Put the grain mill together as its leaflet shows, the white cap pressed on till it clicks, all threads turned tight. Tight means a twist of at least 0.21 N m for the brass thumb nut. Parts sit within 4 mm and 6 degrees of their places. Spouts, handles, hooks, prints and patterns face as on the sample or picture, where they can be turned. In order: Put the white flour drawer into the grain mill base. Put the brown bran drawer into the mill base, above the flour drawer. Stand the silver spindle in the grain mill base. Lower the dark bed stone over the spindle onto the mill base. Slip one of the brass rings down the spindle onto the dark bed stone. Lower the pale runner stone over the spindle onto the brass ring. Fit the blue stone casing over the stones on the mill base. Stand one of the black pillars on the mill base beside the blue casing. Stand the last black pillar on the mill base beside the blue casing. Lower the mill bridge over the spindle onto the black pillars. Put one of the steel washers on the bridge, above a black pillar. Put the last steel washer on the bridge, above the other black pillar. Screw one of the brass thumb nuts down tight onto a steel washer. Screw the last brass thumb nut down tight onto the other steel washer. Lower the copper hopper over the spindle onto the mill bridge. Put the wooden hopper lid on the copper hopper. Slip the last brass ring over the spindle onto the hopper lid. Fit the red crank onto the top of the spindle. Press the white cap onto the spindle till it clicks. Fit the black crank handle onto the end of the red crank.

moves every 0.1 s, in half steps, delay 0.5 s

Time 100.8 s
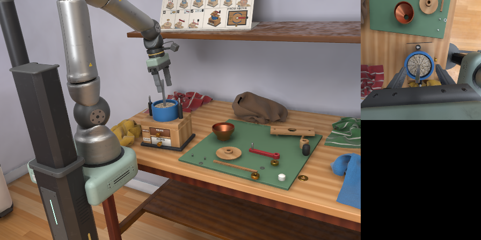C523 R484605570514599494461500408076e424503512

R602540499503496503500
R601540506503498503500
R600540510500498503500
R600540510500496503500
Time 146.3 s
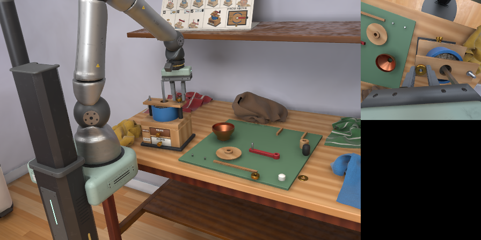C523 R494615567501600499404501529032e441505516

R500500500500404500500
R500500500499400502500
R500500500499400502500
R502500501500400500500
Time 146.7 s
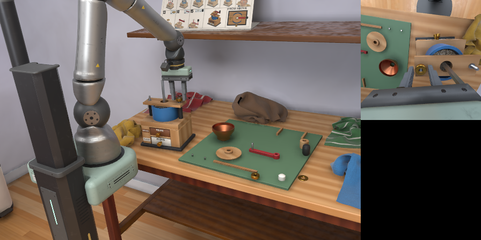C523 R494615567501600499407501535035e441505516

R500500500500400500500
R500500500500400500500
R500500500500400500500
R500500500500400500500
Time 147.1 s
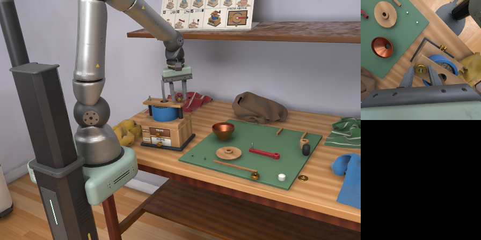C523 R494615567501600499405501470035e441505515

R500500500500400500500
R500500500500400500500e509502492
R500500500499400502500
R500500500499402502500
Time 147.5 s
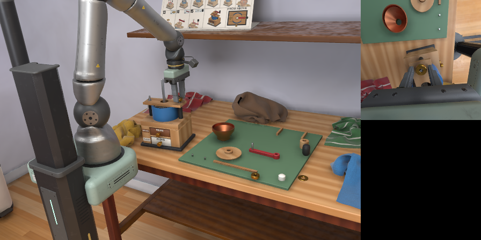C523 R494615567501600500452500412035e441505515

R499500502500400500500
R500500500500400500500
R501500498500400500500
R500500500500400500500
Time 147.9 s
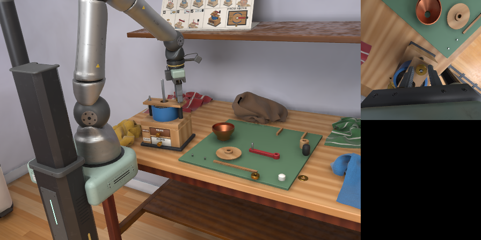C523 R494615567501600501526501403035e442505514

R498500499500400500500
R500500500500400500500e509502489
R500500500500400500500
R500500500500408500500
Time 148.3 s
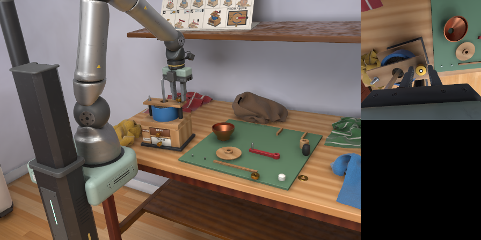C523 R494615567500600500585500448035e443505513

R499500502500444500500
R500500500500480500500
hold
R500500500500500500465
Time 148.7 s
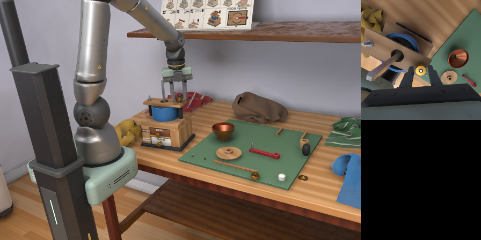C523 R494615567499600500598500522035e445505512

hold
hold
hold
hold
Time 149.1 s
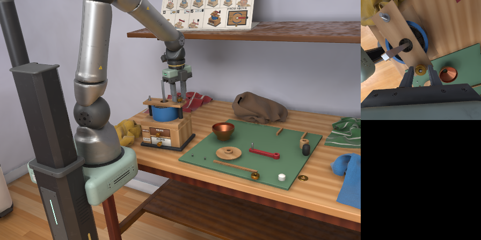C523 R494615567499600500579501562035e446506511

hold
R500500500500544500500
R500500500500586500500
R500500500500598500500
R500500500500598500500
R500500500500600500500
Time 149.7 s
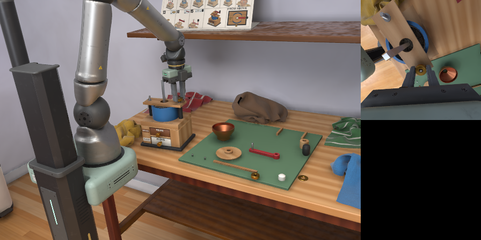C523 R494615567499600500579501562027e446506511

R500500500500600500500
R500500500500600500500
R500500500500600500500
R500500500500600500500
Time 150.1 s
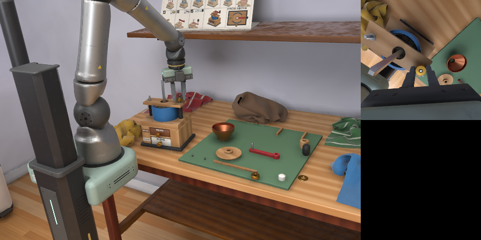C523 R494615567499600500599501516027e444505512

R500500500500600500500
R500500500500600500500
R500500500500600500500e501500498
R500500500500600500500
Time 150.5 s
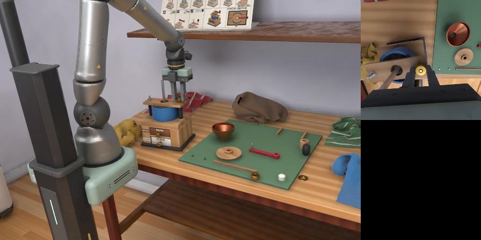C523 R494615567500600501582501443027e442505514

R500500500500600500500
R500500500500600500500
R500500500500600500500
R500500500500600500500
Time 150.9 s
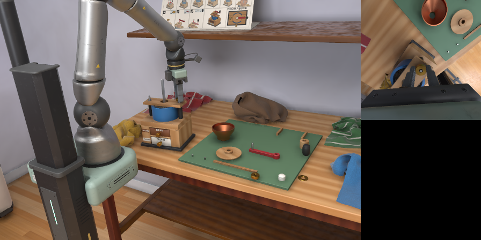C523 R494615567500600501520501402027e441505515

R500500500500600500500
R500500500500600500500
R502500501500600500500
R502500501500600500500
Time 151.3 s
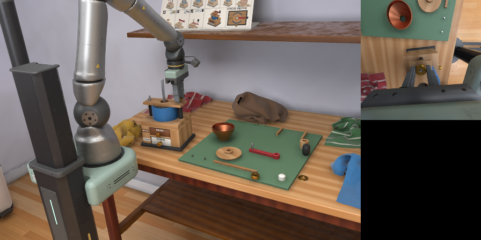C523 R494615567501600500447501415027e441505515

R502500501500592500510
R502500501500558500508
R500500500
hold
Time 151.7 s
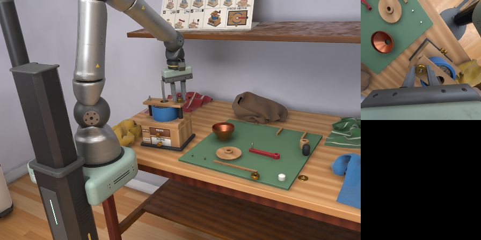C523 R494615567501600500403501475027e441505516

R500500500500492500500
R500500500500458500500
R500500500500420500500
R500500500500402500500
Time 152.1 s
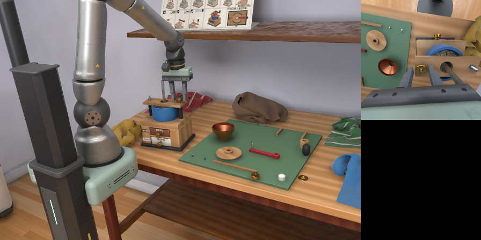C523 R495615567500600499407501537035e440505516

R500500500500400500500e506500492
R500500500500400500500
R501500498500400500500
R499500502500400500500
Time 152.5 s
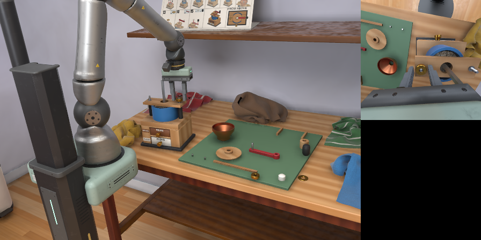C523 R494615567500600499403501525035e440505516

R499500502500400500500
R500500500500402500500
R500500500500400500500
R500500500500400500500
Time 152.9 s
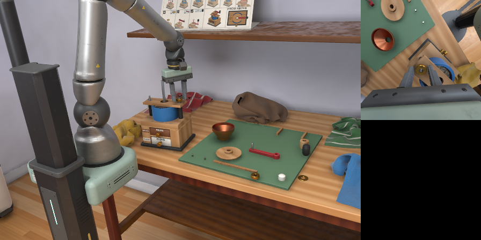C523 R495615567501600500412501452035e441505515

R500500500500400500500
R500500500500400500500
R500500500500402500500e509502492
R500500500498402499500
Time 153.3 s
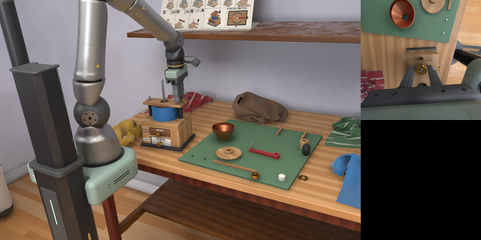C523 R494615567501600501470501405035e441505515

R500500500498400499500
R499500502500400500500
R500500500500400500500
R501500498500400500500
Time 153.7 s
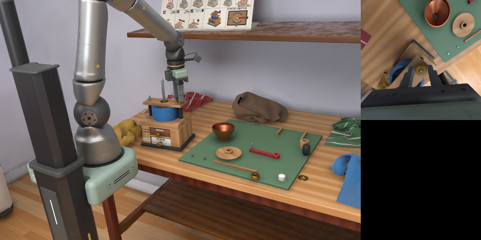C523 R494615567500600501544501410035e442505514

R500500500500400500500e512502489
R500500500500400500500
R500500500500408500500
R500500500500444500500
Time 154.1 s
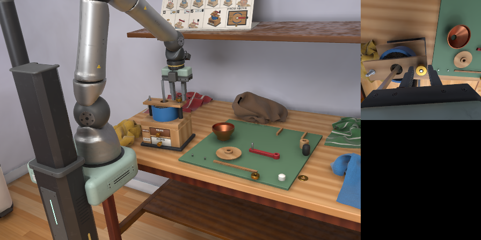C523 R494615567500600501594500465035e443505513

R501500498500480500500
hold
R499500502500500500465
hold
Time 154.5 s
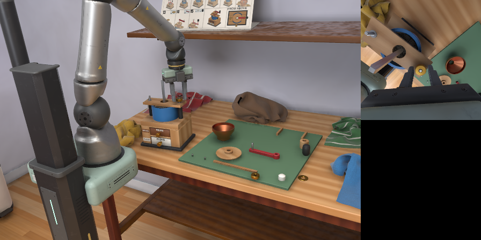C523 R494615567499600501592500540035e445506511

R500500500
hold
hold
hold
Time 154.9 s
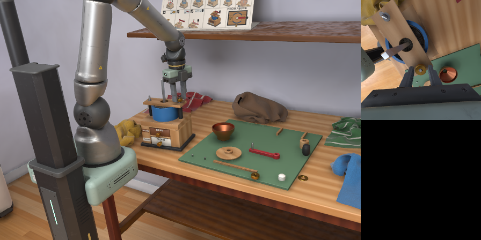C523 R494615567499600500579500562035e446506511

R500500500500544500500
R500500500500586500500
R500500500500598500500
R500500500500598500500
R500500500500600500500
R500500500500600500500
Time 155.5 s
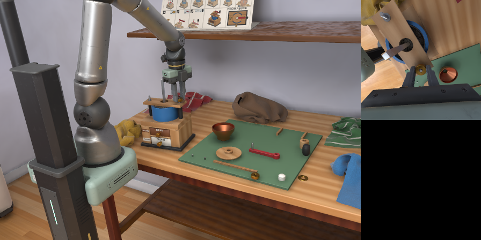C523 R494615567499600500579501562026e446506511

R500500500500600500500
R500500500500600500500
R500500500500600500500
R500500500500600500500
